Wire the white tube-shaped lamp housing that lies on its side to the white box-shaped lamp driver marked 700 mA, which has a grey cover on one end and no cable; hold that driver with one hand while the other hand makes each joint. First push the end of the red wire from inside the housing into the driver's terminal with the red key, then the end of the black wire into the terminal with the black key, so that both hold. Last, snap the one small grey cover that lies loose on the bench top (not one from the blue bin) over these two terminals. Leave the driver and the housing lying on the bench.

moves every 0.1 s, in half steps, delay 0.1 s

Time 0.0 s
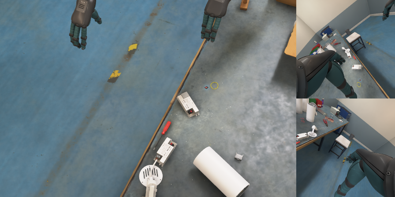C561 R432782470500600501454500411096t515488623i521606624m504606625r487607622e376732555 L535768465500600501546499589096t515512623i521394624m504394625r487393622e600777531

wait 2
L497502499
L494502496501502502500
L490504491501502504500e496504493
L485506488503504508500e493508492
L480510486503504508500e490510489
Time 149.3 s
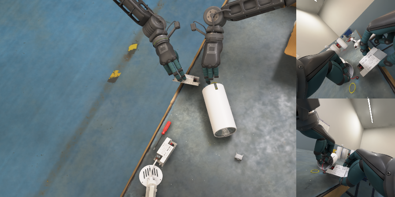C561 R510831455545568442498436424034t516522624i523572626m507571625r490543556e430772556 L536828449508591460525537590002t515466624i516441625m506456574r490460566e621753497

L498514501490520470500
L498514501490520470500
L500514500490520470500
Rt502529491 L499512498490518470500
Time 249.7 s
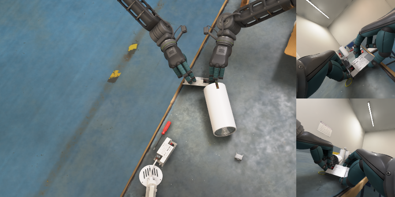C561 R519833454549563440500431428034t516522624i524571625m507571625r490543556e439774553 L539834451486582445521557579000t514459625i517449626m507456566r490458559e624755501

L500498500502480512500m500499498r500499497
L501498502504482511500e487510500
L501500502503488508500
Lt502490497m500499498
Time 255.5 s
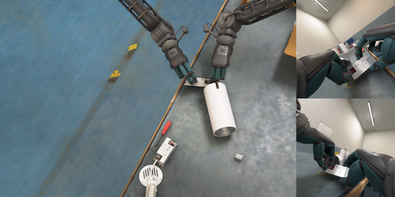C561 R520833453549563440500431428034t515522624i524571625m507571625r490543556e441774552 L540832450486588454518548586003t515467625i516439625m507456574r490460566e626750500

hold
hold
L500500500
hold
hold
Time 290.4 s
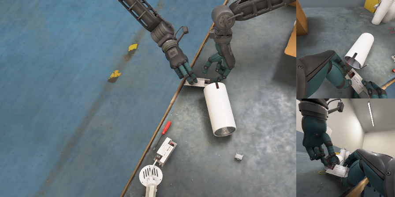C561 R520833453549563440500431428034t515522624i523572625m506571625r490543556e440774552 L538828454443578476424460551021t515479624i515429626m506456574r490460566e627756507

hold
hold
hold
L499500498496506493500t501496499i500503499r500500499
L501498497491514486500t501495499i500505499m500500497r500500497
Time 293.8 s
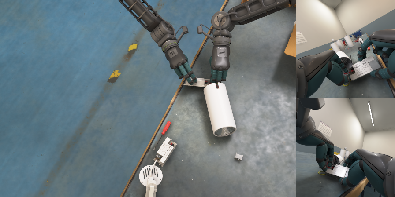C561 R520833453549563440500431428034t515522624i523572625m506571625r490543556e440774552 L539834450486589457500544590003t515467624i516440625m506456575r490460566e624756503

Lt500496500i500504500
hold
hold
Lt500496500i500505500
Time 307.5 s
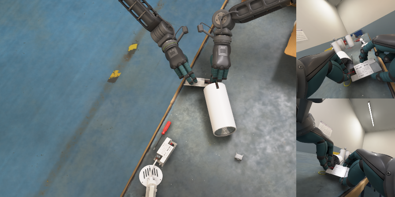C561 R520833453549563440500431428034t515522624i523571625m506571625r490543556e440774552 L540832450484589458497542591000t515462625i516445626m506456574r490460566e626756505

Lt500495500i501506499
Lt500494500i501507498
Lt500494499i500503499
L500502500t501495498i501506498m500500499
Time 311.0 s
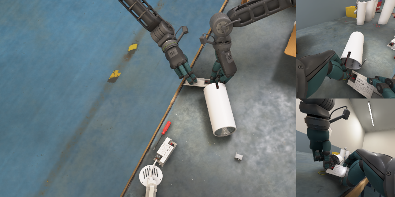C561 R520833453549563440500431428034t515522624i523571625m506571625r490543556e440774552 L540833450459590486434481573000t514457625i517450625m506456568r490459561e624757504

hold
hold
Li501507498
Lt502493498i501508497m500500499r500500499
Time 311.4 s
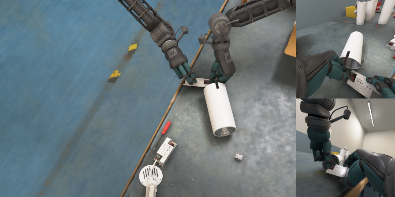C561 R520833453548563439500431428034t515522624i523571625m506571625r490543556e440774552 L539833450459590486434482573000t514457625i517449625m506456568r490459561e623757503

Li501509497
Lt502492498i501510497m500499498r500499498
Lm500499498r500499498
L494498500
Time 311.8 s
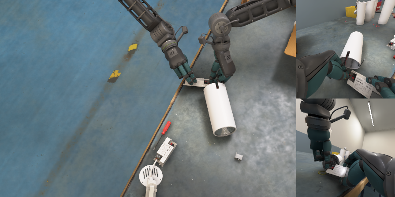C561 R520833453548563439500431428034t515522624i523571625m506571625r490543556e440774552 L539833450459590486434482573000t513458625i517450625m506456567r490458559e623757503

L489496499t503490497r500501500
L485494499i501508497m500501501
L483496499t504489497i501508497r500500501
L484498501t505489496i502510496
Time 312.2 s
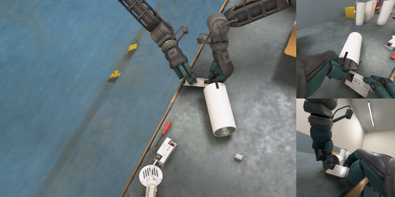C561 R520833453549563439500431428034t514522624i523571625m506571625r490543556e440774552 L537832449459590486434482573000t510457625i517452625m506456566r490459559e622758503

Lt506488496i502511495m500500499r500499499
Lt506487496i502513495m500499498
Lt506486496i502515494r500499498
Li503515494m500499498r500499498
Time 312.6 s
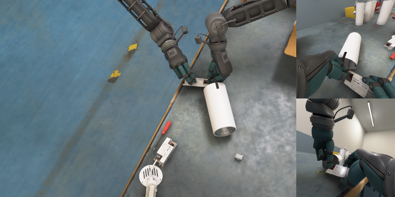C561 R519833453548563439500431428034t514522624i523571625m506571625r490543556e440774552 L537832449460590486434482573000t509456624i517450625m506455565r490458558e621759503

L494500502t507487496i502514494m500500498
L505500503t505491497i498512495m500500498
L520506504t507493498i501510496r500500499
L520506504t507493498i501509497m500500499
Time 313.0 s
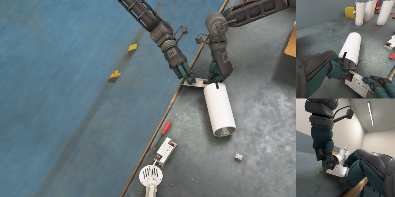C561 R520833453549563439500431428034t515522624i523571625m506571625r490543556e440774552 L538833449459590486434481573000t508455624i517451625m506455564r490457556e623758503

Lt507495499i501505498m500500501r500501501
Lm500501502r500501502
Lm500501503r500501503
Lm500501503r500501503
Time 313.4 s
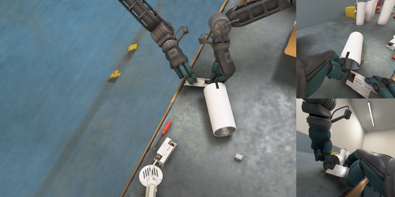C561 R520833453549563440500431428034t515522624i523571625m506571625r490543556e441774552 L539833450459590486434481573000t508456624i517451625m506456565r490458558e623757504

Lt507497499i500502499m500501503r500501503
Lm500500503r500501503
Lm500500503
Lt506496499i500504499
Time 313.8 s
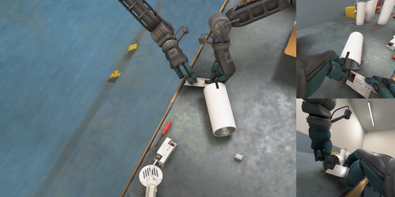C561 R520833453549563440500431428034t515522624i523571625m506571625r490543556e440774552 L539833450459590486434481573000t509457624i517450625m506456569r490459561e623757504

Rt502531490m500487496 L500500500495506497500i501503499m500500501
L502500499488516489500m500500499r500500499
L503502501482524483500t506499500i501500500m500500499r500500499
L503500501481526481500t506501500i500496501m500500501r500500502
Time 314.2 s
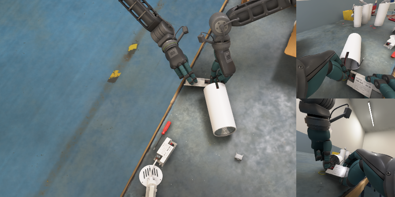C561 R520833453549563440500431428034t515522624i523571625m507571625r490543556e440774552 L540833449462591484439488578000t509458624i518453624m506456569r490459561e624757504

L503502503481526481500t506494499i501503499m500500501r500500501
Rt502530490i499485496 L504500501479526482500t505493499i500504499m499500500
L503502501479526482500m500500499r500500499
L503500501479526482500r500500499
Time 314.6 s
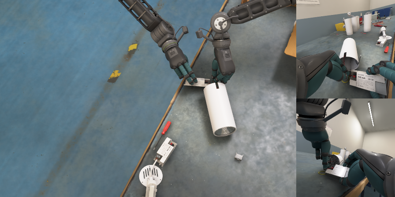C561 R520833453549563440500431428034t515522624i524571625m507571625r490543556e440774552 L541833449470593477454507589000t510458624i518452625m506456570r490459562e624757504

L501502502481526481500t506495499i500503499
Rt503529491 L501502502481526481500t506501500i499498500m500500502r500500501e503494497
L499502503479526482500t506507500i499491500m500500504r500501504
L499500503479526482500t506509500i498489500m500500505r500501505
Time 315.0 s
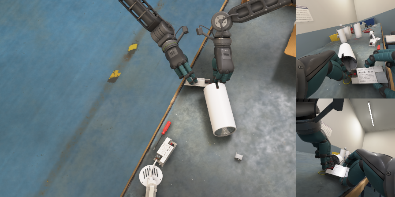C561 R520833453549563440500431428034t515522624i524571625m507571625r490543556e440774552 L541833450478593469473524593000t510458624i518451625m506456570r490459562e625756504

L499502504479526482500t505507500i498489500
L499502503481526481500
L499502503484522484500
hold
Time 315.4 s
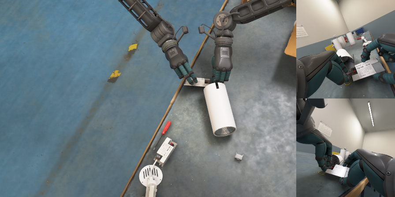C561 R520833453549563440500431428034t515522624i524571625m507571625r490543556e440774552 L541834450483590460495539592003t515466624i516440625m506456574r490460566e626756505

L498500501
L494500500
L494498500
L496498499
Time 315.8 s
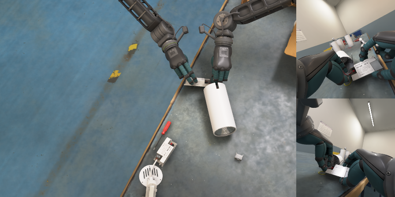C561 R520833453549563440500431428034t515522624i524571625m507571625r490543556e440774552 L540834450483589459498542591003t515466624i516440625m506456574r490460566e626756505

hold
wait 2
L498504501
L496508501
hold
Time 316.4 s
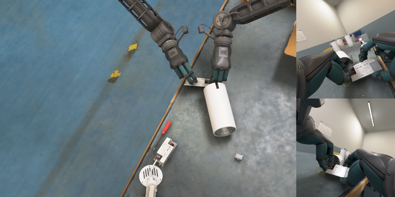C561 R520833453549563440500431428034t515522624i524571625m507571625r490543556e440774552 L540834450483589459498542591003t515466624i516440625m506456574r490460566e625756505

hold
hold
Lt500495500i501504500
hold
hold
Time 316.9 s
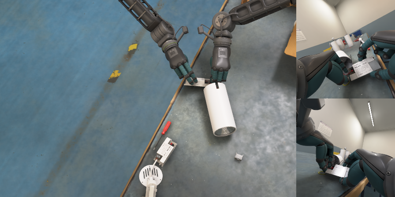C561 R520833453549563440500431428034t515522624i524571625m507571625r490543556e440774552 L539834450483589459498542591001t515464624i516441625m506456574r490460566e625757505

Lt500496500i500504500
Lt500496500i500504500
Lt500496500i500504500
Lt500495500i501505500
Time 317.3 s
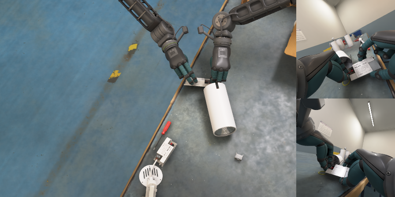C561 R520833453549563440500431428034t515522624i524571625m507571625r490543556e440774552 L539834450483589459498542591000t515460625i516445626m506456574r490460566e625757505

Lt500497499i500503499r500500499
Rt504529491 Lt500494498i501506498m500500497r500500498
Lt500493498i501506498r500500497
Lm500500497r500500497
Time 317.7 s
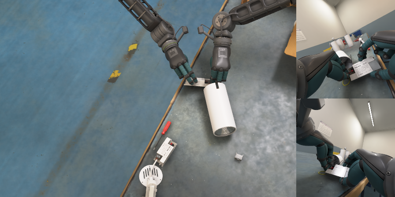C561 R520833453549563440500431428034t515522624i524571625m507571625r490543556e440774552 L539834450483589459498542591000t515459625i516446626m506456574r490460566e625757505

Lm500500497r500500497
L500498500m500500497r500499498
L500496500r500499498
L500494500
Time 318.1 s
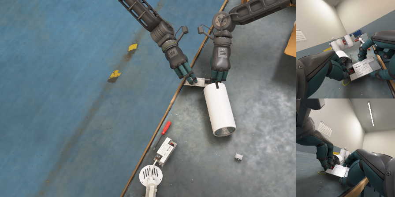C561 R520833453549563440500431428034t516522624i524571625m507571625r490543556e440774552 L539834450483589459498542591000t515458625i516446626m506456569r490460562e625756505

hold
hold
hold
hold
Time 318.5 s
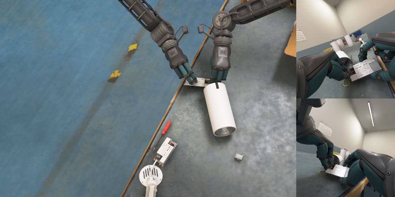C561 R520833453549563440500431428034t516522624i524571625m507571625r490543556e440774552 L539833450483589459498542591000t515458625i516446626m506456569r490459561e625756505

hold
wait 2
L499500498506490506500
L501500497515478512500
L501500497518470517500
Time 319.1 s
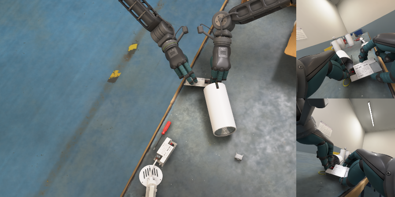C561 R520833453549563440500431428034t516522624i524571625m507571625r490543556e440774552 L539834450482591461490537592000t515458625i516446626m506456569r490459561e625757505

L501500497518470517500e489506493
L501500497518470515500
L501498496518470515500
L501498497520470514500
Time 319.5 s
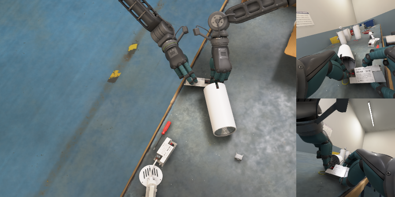C561 R520833453549563440500431428034t516522624i524571625m507571625r490543556e440774552 L540834449480593469467523591000t515458625i517446626m506456569r490459561e623759504

L502500499520470514500
L502500499518470515500
L502500499518470515500
L501500497518470515500
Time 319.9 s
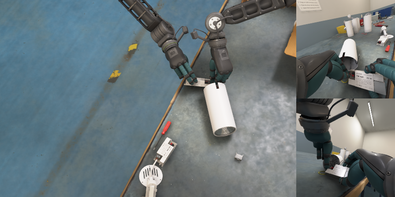C561 R520833453549563440500431428034t516522624i524571625m507571625r490543556e440774552 L540834449475594477447507584000t515458625i517447626m506456569r490459561e621761504

L501500497518470515500
L501500497518472517500
L502500499518472515500e494502496
L502498499511482509500
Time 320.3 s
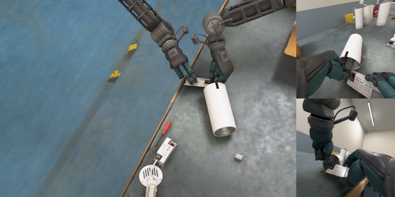C561 R520833453549563440500431428034t516522624i524571625m507571625r490543556e440774552 L540834449470594482433492573000t514458625i517447626m506456569r490459561e620762504

L499498498
hold
L500500500500500500500
hold
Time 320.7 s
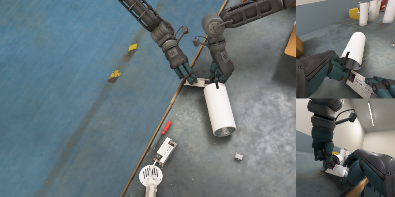C561 R520833453549563440500431428034t516522624i524571625m507571625r490543556e440774552 L540833449469594484429488569000t514458625i517447626m506456569r490459561e619762504

hold
L500498500503492503500
Rt501529491 L500496500506486504500
L496496501
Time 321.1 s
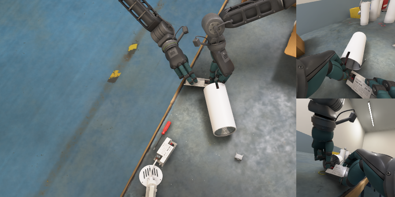C561 R520833453549563440500431428034t516522624i524571625m507571625r490543556e440774552 L540833449468593484426486565000t514458625i517447626m506456569r490459561e618762504

L494498500503496501500
L494498500
hold
hold
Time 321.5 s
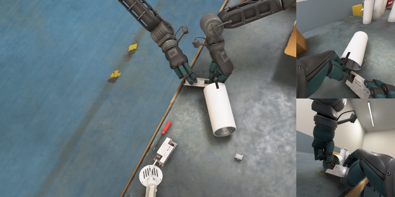C561 R520833453548563439500431428034t515522624i524571625m507571625r490543556e440774552 L539833449468593484425485564000t513457625i517447626m506456569r490459561e618763504

Lm500500499
Lt503494498i501507498r500499499
Lm500500498
Lt503493498i501509497r500499498
Lm500499498
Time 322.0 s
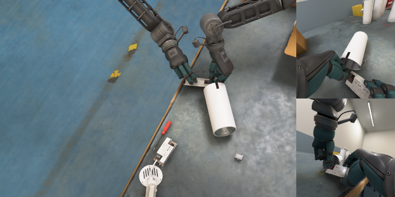C561 R520833453549563439500431428034t515522624i524571625m507571625r490543556e440774552 L539833449468593484425485564000t513456624i517447626m506456567r490458560e618763504

Lm500499498r500500498
Li501507498
Lm500500499
L500500500497506497500
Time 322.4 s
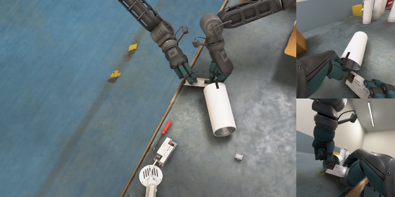C561 R520833453549563439500431428034t515522624i524571625m507571625r490543556e440774552 L539833449468593484425485564000t513455624i516448626m506455565r490458558e618763504

L500502500490516491500t502496499i501506498
L503502501487524485500t502496499i501505498m500501502r500500501
L503502501484528484500r500500502
L503502501482528485500t502498500i500502500m500501503
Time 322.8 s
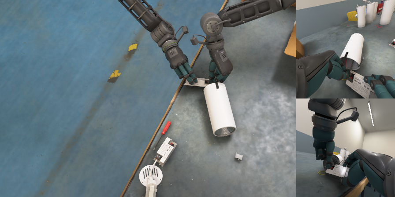C561 R520833453549563440500431428034t515522624i524571625m507571625r490543556e440774552 L539833449472594482432494573000t513457625i517449625m506456566r490458558e618762504

L503502501482528485500t503499500i500501500m500500504r500501504
L503504501484528484500t503491498i501506498
L503502501484528484500m500500501r500501501
L503502501484528484500m500500499r500500499
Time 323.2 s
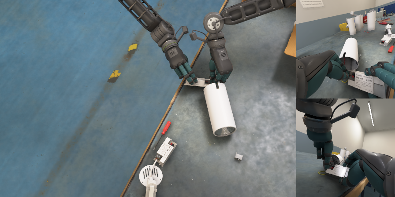C561 R520833453549563440500431428034t515522624i524571625m507571625r490543556e440774552 L540833449479594475450511586000t513457625i517448626m506456570r490459562e621761504

L501502502482528485500
L501502502482528485500t503494498i501506498e509488495
L499502503484528484500t503501499i500501499m500500502r500500502
L498500501484528484500t503507500i499495500m500500505r500501504
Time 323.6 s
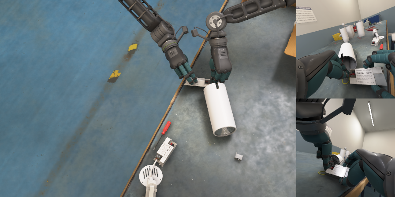C561 R520833453549563440500431428034t515522624i524571625m507571625r490543556e440774552 L540834450483593468470526592000t513457625i517447626m506456569r490459561e622759503

L499500503484528484500t502510500i498493500m500500505r500501505
L501500502484528484500
L501502502482528485500i499496500
L498502501485522488500
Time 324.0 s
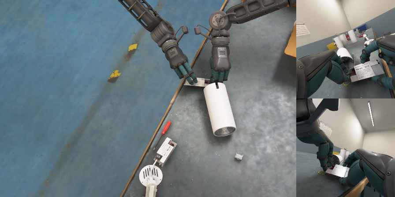C561 R520833453549563440500431428034t515522624i524571625m507571625r490543556e440774552 L540834449486591460492539592003t515466625i516440626m506456574r490460566e624757504

L496502501494512494500
hold
hold
hold
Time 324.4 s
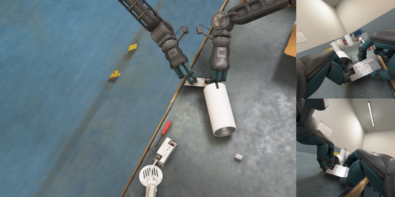C561 R520833453549563440500431428034t515522624i524571625m507571625r490543556e440774552 L539834450486590458499542591003t515467625i515440626m506456574r490460566e624757504

hold
L500508500
L503512501
L501510502
Rt503529491i498486497
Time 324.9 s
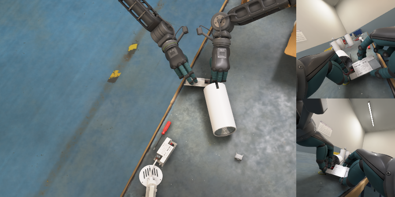C561 R520833453549563440500431428034t515522624i524571625m507571625r490543556e440774552 L540835450486590459498542591003t515467625i515440626m506456574r490460566e624757504

hold
Lt500493500i501506500
hold
Lt500493500i501507500
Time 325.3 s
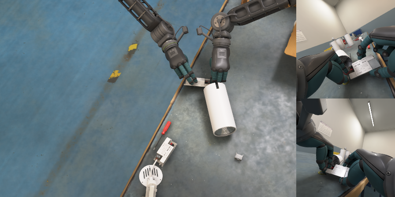C561 R520833453549563440500431428034t516522624i524572626m507571625r490543556e440774552 L539835450486590459498542591000t514464625i516444626m506456574r490460566e624757504

Lt501495499i501505499
Rt502528491m499488495 Lt501492498i501507498m500500499r500500498
Lt501492498i501506498m500500497r500500497
hold
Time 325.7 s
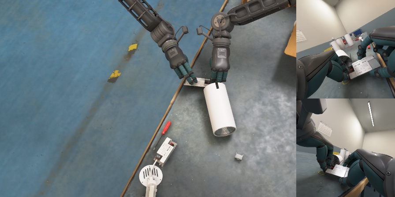C561 R520833453549563440500431428034t516522624i523572626m507571625r490543556e440774552 L540835450486590459498542591000t515459625i517448625m506456573r490460565e624757504

Lm500500497r500500497
Rt502529490i498484496m499487495 Lm500500497r500499498
Lr500499498
hold
Rt503531490m500486495 Lm500500499
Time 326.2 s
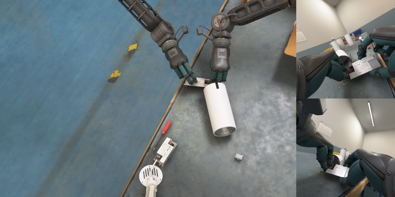C561 R520833453549563440500431428034t516522624i523572626m506571625r490543556e440774552 L540835450486590459498542591000t515459625i517448626m506456569r490459562e624757504

hold
Rt502532490i499483496 L500500500503494501500
Rt502531490 L502498499508484504500
L502496499513474506500
Rt502530490i499484496 L501494497515470508500
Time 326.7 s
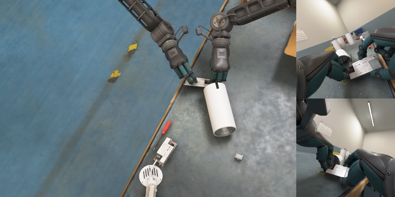C561 R520833453549563440500431428034t516522624i523572626m507571625r490543556e440774552 L540835450487591460494540592000t515459625i517448625m506456568r490459561e623758504

L501496497515470506500
L503494497513472506500r500500499e483510493
Rt502529491i498485496m499487495 L504496499513472506500
L504496499515470506500
